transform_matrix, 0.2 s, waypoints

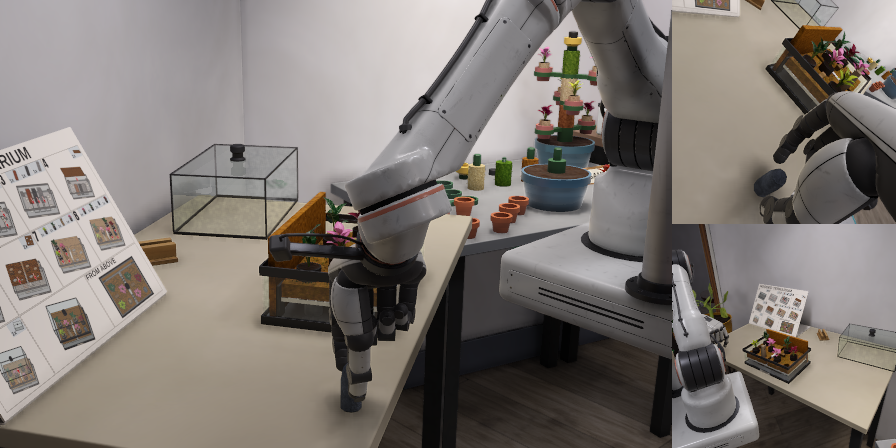R 116 543 51, 3 -2 -100, 81 -59 3, 20, tips 21 34 177, 30 99 178, 8 52 100, -13 48 93, -28 49 85. Base. Camera -567 1185 526, 71 -64 -30, -67 -74 0
matrix: 0.587 0.809 0.029 0.116 0.810 -0.587 -0.016 0.543 0.004 0.033 -0.999 0.051; gripper: 0.020; thumb: 0.021 0.034 0.177; index: 0.030 0.099 0.178; middle: 0.008 0.052 0.100; ring: -0.013 0.048 0.093; little: -0.028 0.049 0.085
base: 0.000 0.000 0.000

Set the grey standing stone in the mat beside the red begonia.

matrix: 0.584 0.811 0.024 0.116 0.812 -0.584 -0.016 0.542 0.001 0.029 -1.000 0.052; gripper: 0.018; thumb: 0.021 0.039 0.177; index: 0.030 0.097 0.179; ring: -0.014 0.048 0.093; little: -0.027 0.050 0.085
